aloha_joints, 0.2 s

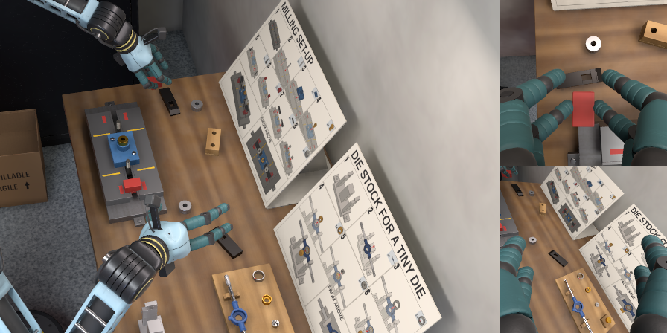R joints 18 33 25 129 -98 91 -132, 465 -246 1199, 63 66 -40, 77 -50 39, 112, tips 19 -66 131, 19 66 131, -19 66 131, -19 -66 131. L joints 91 77 -104 111 -117 51 -49, 538 345 967, 54 -2 -84, -6 -100 -1, 36, tips 19 26 131, 19 -26 131, -19 -17 130, -19 17 130. Torso joints 743. Base. Camera 224 -1083 2387, 24 60 -76, 96 -28 8
[1.580, 1.342, -1.822, 1.945, -2.041, 0.889, -0.851, 0.32, 0.019, 0.026, 0.131, 0.019, -0.026, 0.131, -0.019, -0.017, 0.130, -0.019, 0.017, 0.130, 0.317, 0.578, 0.428, 2.243, -1.709, 1.592, -2.304, 1.00, 0.019, -0.066, 0.131, 0.019, 0.066, 0.131, -0.019, 0.066, 0.131, -0.019, -0.066, 0.131, 0.743, 0.000, 0.000, 0.000]

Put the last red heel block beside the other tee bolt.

[1.550, 1.462, -1.825, 2.219, -2.198, 0.981, -0.641, 0.32, 0.019, 0.026, 0.131, 0.019, -0.026, 0.131, -0.019, -0.002, 0.123, -0.019, 0.002, 0.123, 0.316, 0.578, 0.429, 2.245, -1.710, 1.592, -2.303, 1.00, 0.019, -0.066, 0.131, 0.019, 0.066, 0.131, -0.019, 0.066, 0.131, -0.019, -0.066, 0.131, 0.743, 0.000, 0.000, 0.000]
